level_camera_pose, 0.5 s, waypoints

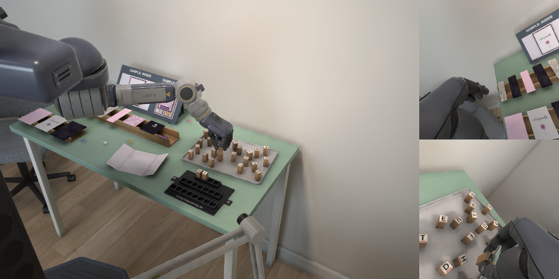R 38 719 990, -1 100 1, 99 1 -16, 2, tips 15 35 124, 16 61 125, 7 44 66, -10 41 58, -21 40 53. L -680 480 1219, 0 100 0, -30 0 -95, 96, tips 15 12 123, 21 -106 124, 4 -106 125, -13 -107 122, -28 -104 102. Base. Camera 801, 0 57 82, 100 0 0
R509680497499600501599501484002t500500500i500500500m500500500r500500500l500500500 L330620555500600500470500405096t500500500i500500500m500500500r500500500l500500500 B500500500

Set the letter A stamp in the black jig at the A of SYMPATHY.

R497680473499600500587501550000t501510496i501490496m500501497r499501499l500500499
